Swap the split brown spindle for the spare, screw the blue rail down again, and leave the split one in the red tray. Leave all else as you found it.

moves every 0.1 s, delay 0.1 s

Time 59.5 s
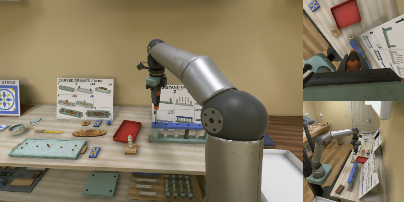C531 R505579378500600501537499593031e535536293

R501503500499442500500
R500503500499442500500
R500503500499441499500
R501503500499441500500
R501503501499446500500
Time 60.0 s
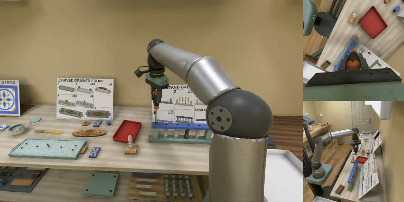C531 R505579378500600501433500574031e538537295

R501503500499467500500
R500503500500488500500
hold
hold
R500499501
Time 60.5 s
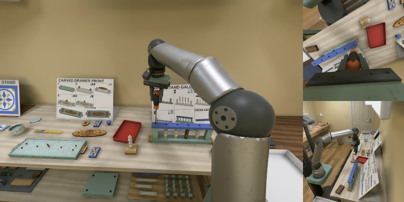C531 R505579378500600501409499541031e540538296

R500496501499504500500
R500495500500525500500
R499497500500547500500
R499499499500556500500
R500500500500558500500
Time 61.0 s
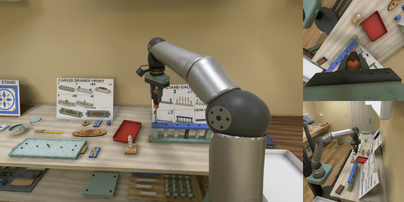C531 R505578378500600500448500585031e538537295

R500499500500558500500
R499499500500558500500
R500500500500559500500
R500500500500559500500
R500500500499558500500
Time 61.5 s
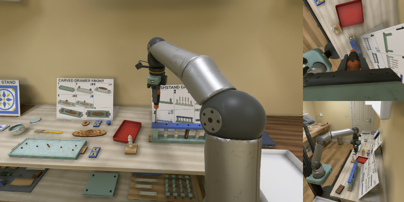C531 R505578378500600501545500590031e535537294

R499500500499558500500
R500500500500558500500
R500500501500558500500
R500499500500559500500
R500500500500559500500
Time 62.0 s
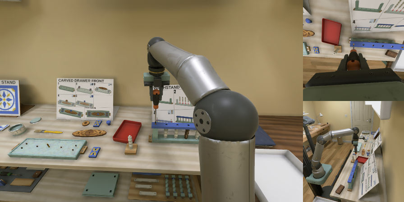C531 R505578378500600500600500499031e531537293

R500500500500558500500
R500500500500558500500
R501500500500558500500
R501499500500558500500
R500500501500558500500
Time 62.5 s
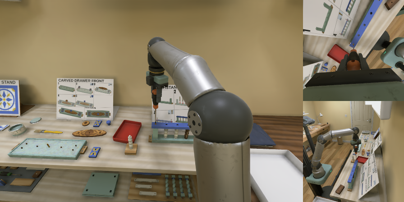C531 R505578378500600500543500409031e528537293

R500501500500558500500
R500503500500559500500
R501506500500550500500e500499498
R500505500500509500500
R500503500501465500500
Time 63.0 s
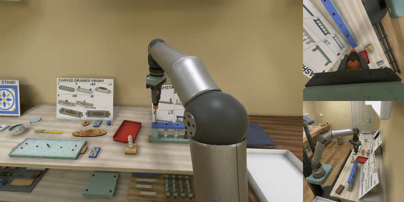C531 R505579378500600500450500414031e526537292

R499503500500445499500
R500503501500440500500
R500503501500440500500
R500503501500440500500
R499503501500440500500
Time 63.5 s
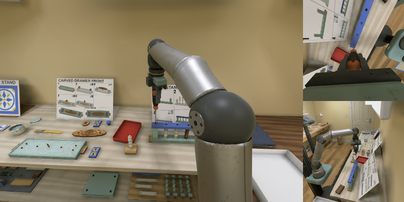C531 R505579378500600500548500412031e529536292

R500503501500440500500
R499503500500440500500
R499503501500441500500
R499503501500440500500
R500503500500440500500
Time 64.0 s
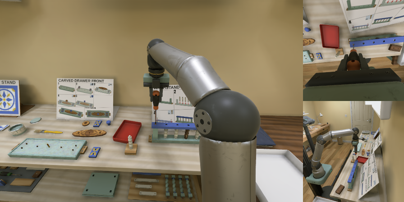C531 R505579378500600500600500505031e531536293

R500503500500440501500
R500503500499440500500
R499503501499440500500
R500503500499440500500
R500503500500440501500
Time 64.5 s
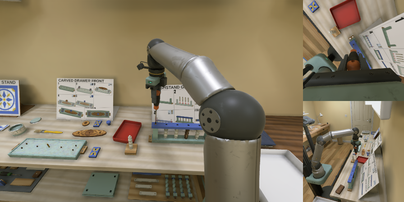C531 R505579378501600500539499592031e534537294

R500503500500440500500
R500503500499440500500
R500503501499440500500
R501503500499440500500e511503505
R500503500499444500500
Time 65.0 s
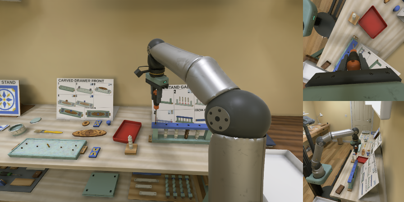C531 R505579378500600501433500575031e538537295

R501503500499465500500
hold
hold
R500503500499499500500
R500502500
R500499500
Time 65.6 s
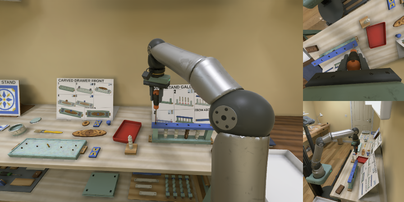C531 R505579378500600501409500542031e540538296

R500496500499503500500
R500495500500524500500
R500497500500547500500
R500499500500556500500
R500500500500558500500
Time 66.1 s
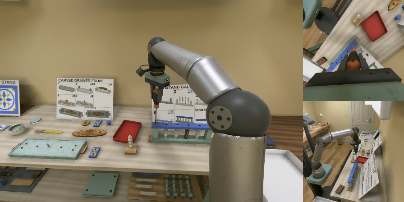C531 R505577378500600500439500579031e539538296

R500500500500558500500
R500499500500558500500
R500499500500559500500
R499500500500559500500
R499500500500558500500
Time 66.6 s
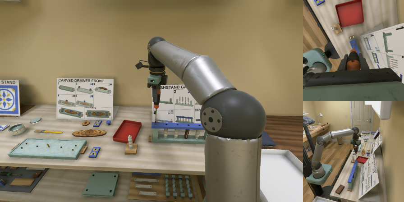C531 R505577378500600500544500590031e535537294

R500500500500558500500
R500500500500559500500
R500500500500558500500
R500500500500558500500
R500499500500559501500
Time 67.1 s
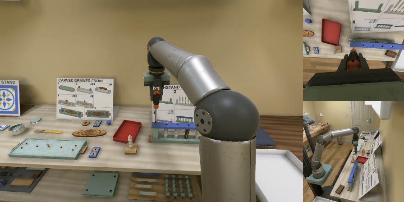C531 R505577378500600500600500499031e532537293

R500500500500559501500
R500500500500558500500
R500500500500558500500
R500500500500558500500
R500499500500558500500
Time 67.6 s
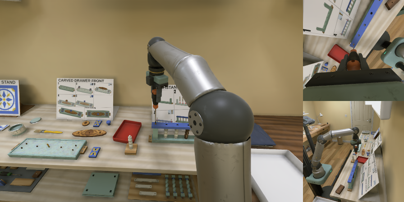C531 R505578378500600500542500409031e529537292

R500500501500559500500
R500504500500559500500
R500506500500550500500
R500505500500508500500
R500503500500464500500
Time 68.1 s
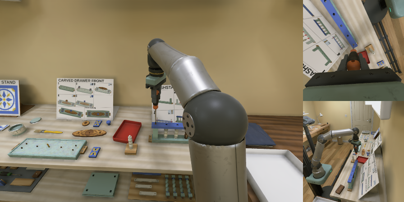C531 R505579378500600500455500411031e526536292

R500503500500445500500
R500503500500441500500
R500503501499440500500
R500503501499440500500
R500503500500440500500
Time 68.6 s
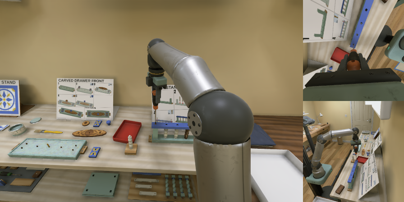C531 R505579378500600500557500418031e529536292

R500503500500440500500
R500503501500440500500
R500503501499440500500
R500503500500440500500
R500503500500440500500
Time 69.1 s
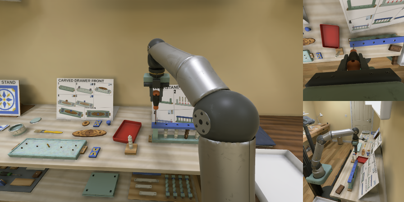C531 R505579378500600500600500505031e531536293

R500503500500440500500e509501504
R500503501499441500500
R500503501499440500500
R500503500500440500500
R500503500500440500500
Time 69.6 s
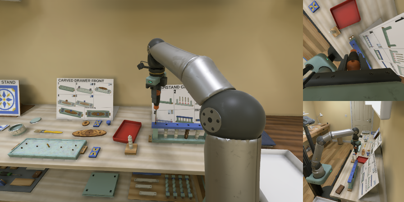C531 R505579378500600500528499596031e535537294

R500503501500440500500
R500503501499440500500
R500503501499440500500
R500503501500440500500
R500503500500444500500
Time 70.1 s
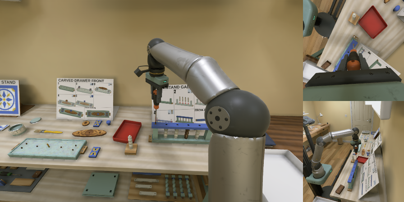C531 R505579378501600500434500575031e538538296

R501503500500465501500
R501503501499487501500
R500503501499497500500
hold
R500502500
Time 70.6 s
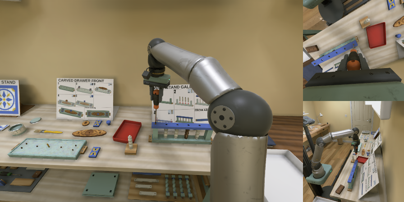C531 R505579378500600500409500541031e540538296

R500499500
R500496500500503500500
R500495500500524500500
R500497500500547500500
R500499500500556500500
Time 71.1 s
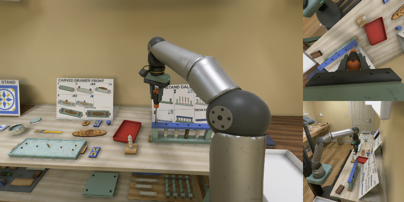C531 R505577378500600500423500564031e539538296

R500499499500558500500
R500500500500559500500
R499500500500558500500
R500500500500558500500
R500500500500558500500
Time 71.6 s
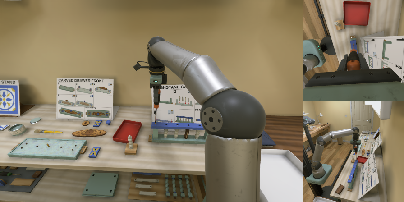C531 R505577378500600500534500594031e535537294

R500500500500558500500
R499500500500558500500
R499500500500559500500
R500500500500559500500
R500499500500558500500
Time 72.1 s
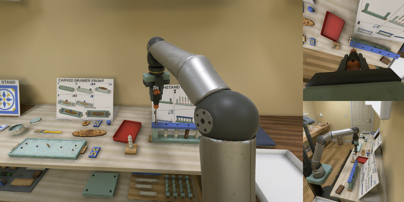C531 R505577378500600500598500521031e532537293

R500499500500558500500
R500500500500558501500
R500500500500558501500
R500500500500559500500
R500500501500559500500
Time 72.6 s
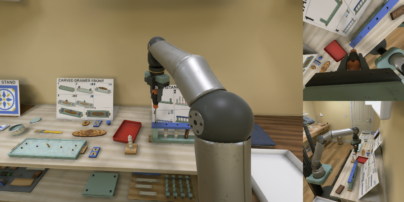C531 R505577378500600500552500415031e528537293

R500499500500558500500
R500500500500558500500
R500503500500559500500
R501506500500550500500
R500505500500508500500
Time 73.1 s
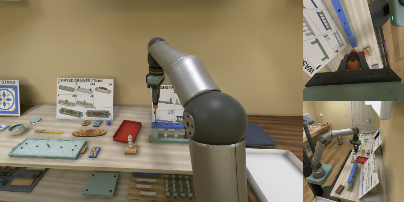C531 R505578378500600500457500410031e526537292

R499504500500465500500
R500503500500445500500
R500503500500441500500
R500503500500441500500
R500503501500441500500
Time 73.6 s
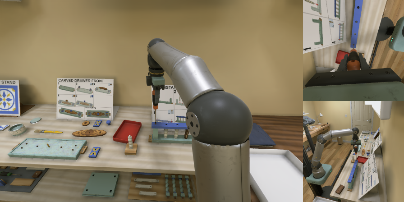C531 R505579378500600501527501404031e527536292

R500503501500440500500e509501504
R499503501500440500500
R500503501500441500500
R500503500500440500500
R500503500500440500500
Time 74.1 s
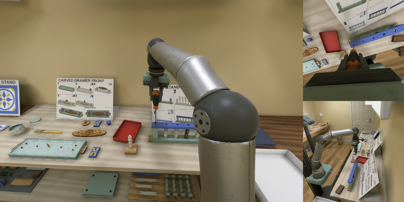C531 R505578378500600500599500483031e531536293

R500503500500440500500
R500503501499441500500
R500503501499441500500
R500503500500440500500
R500503500500440500500
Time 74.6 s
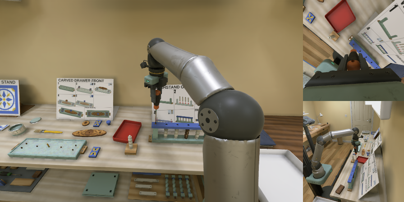C531 R505578378500600500558500582031e534537294

R500503501499441500500
R500503501499441500500
R500503500500440500500
R500503500500440500500
R501503501499441500500
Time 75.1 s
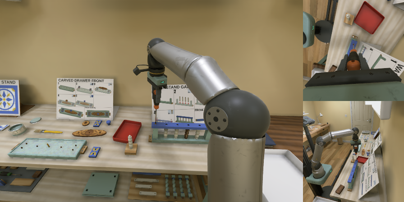C531 R505578378500600501442500581031e538537295

R501503501499445500500
R500503501499465500500
hold
hold
hold
